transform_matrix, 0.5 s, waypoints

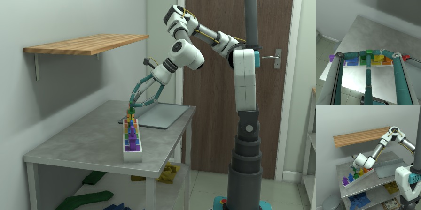R 473 309 182, 66 6 -75, -12 -97 -19, 12, tips 0 -14 199, 16 11 200, -3 3 196. Base. Camera 93 1641 567, 20 -94 -27, -98 -21 1
matrix: 0.737 -0.124 0.664 0.473 -0.216 -0.975 0.059 0.309 0.640 -0.187 -0.745 0.182; gripper: 0.012; thumb: 0.000 -0.014 0.199; index: 0.016 0.011 0.200; middle: -0.003 0.003 0.196
base: 0.000 0.000 0.000

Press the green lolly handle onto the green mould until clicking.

matrix: 0.726 -0.132 0.675 0.474 -0.230 -0.971 0.058 0.310 0.648 -0.197 -0.736 0.137; gripper: 0.000; thumb: 0.001 -0.002 0.195; index: 0.001 -0.006 0.193; middle: -0.003 0.002 0.196
